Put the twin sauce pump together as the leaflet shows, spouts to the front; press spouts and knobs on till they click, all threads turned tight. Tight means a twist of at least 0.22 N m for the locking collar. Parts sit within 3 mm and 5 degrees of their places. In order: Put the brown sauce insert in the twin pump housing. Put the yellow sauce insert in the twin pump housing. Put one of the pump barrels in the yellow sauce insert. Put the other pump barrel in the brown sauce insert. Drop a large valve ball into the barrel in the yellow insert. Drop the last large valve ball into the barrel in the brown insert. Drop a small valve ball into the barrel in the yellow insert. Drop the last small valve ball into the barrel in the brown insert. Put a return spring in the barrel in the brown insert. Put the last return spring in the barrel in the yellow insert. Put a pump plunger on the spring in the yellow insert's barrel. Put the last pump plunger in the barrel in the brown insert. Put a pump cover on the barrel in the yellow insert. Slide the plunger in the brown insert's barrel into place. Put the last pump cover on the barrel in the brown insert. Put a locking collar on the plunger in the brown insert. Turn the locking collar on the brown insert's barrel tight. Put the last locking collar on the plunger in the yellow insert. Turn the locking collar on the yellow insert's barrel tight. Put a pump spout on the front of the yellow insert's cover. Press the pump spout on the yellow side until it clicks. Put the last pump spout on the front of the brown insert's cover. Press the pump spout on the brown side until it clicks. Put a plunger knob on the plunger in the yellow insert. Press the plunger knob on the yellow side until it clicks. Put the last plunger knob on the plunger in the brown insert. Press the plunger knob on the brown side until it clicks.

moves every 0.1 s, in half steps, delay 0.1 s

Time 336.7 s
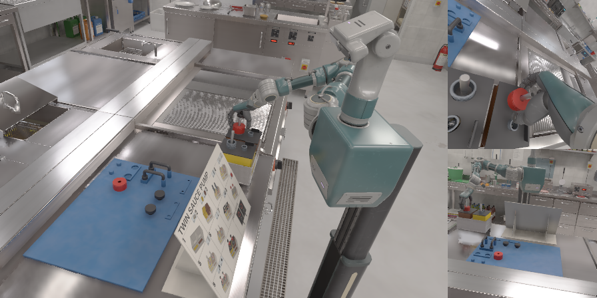C535 R531680555501600500412501547062t515508624i524585625m507585625r490540566l479539560e628598538

R499500501500448503500e470440502
R497500500500454503500
R497498500500454500500
R500498497500448500500
R500498497500434500500
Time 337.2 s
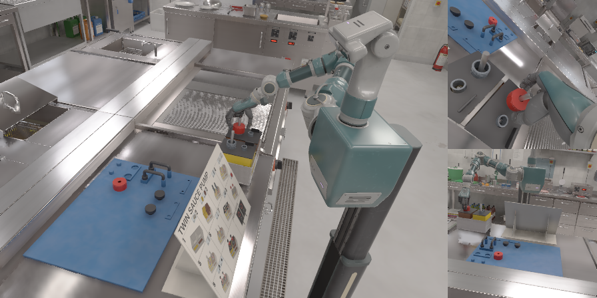C535 R530679556500600500400500508062t515508624i524585625m507585625r490540566l479539560e625593538

R499500496500420500500
R497498494499406499500
R499498496499394499500
R497498497500388500500
R497500497500386500500
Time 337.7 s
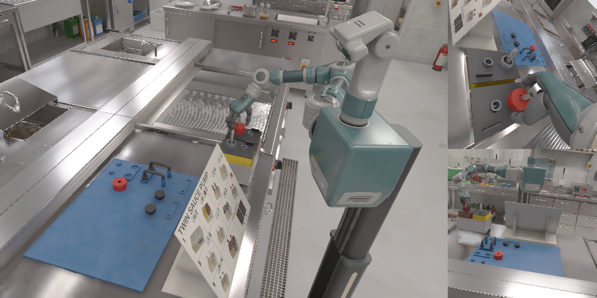C535 R531679555500600500420500440062t515508624i524585625m507585625r490540566l479539560e621612544

R500500497499386499500
R500500497500386497500
R500498497501386499500
R501500496501386499500
R503500497501386499500
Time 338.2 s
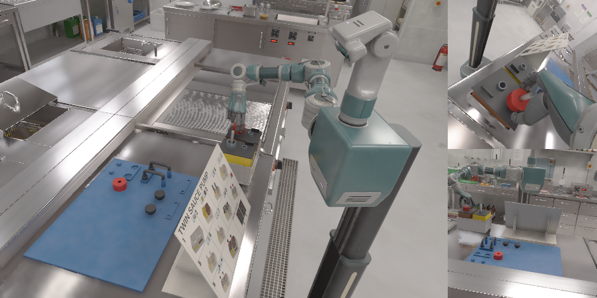C535 R530679555499600500507500400062t515508624i524585625m507585625r490540566l479539560e598614552

R501500499501386499500
R501500499501386499500
R503500497503386497500t500501500i500499500
R504500499503398497500t500506500i500495500m499495500
R503500497501414499500i500495500
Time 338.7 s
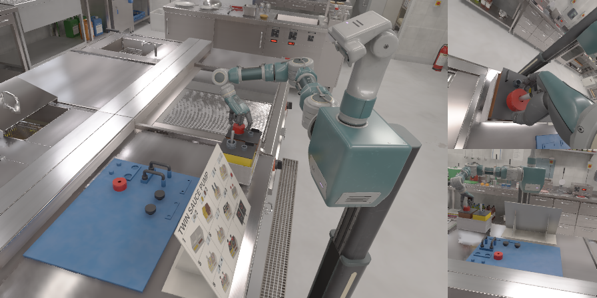C535 R530679555499600499588500452062t515508624i524585625m507585625r490540566l479539560e584614553

R501500499500444500500t500505500i500495500m500495500
R501500499500474500500t500504500i500495500m500495500
Rt500504500i500495500m500495500
Rt500504500i500495500m500495500
Ri500498500m500497499
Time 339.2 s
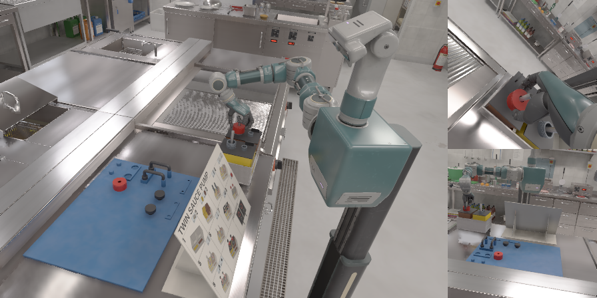C535 R530679555500600500600500493047t515515624i524577625m506578626r490540566l479539560e582614553

R503498497500518500500t501514498i499494499m500493498r500500498l500500498
R501498499500542500500t502524495i499490498m500489496r500500497l501500497
R501500499501572501500t502526494i499489498m500488496
R501498496501596501500t503527494i499487498m500486496r500500497l501501497e516504501
R501498496501610501500r500500497
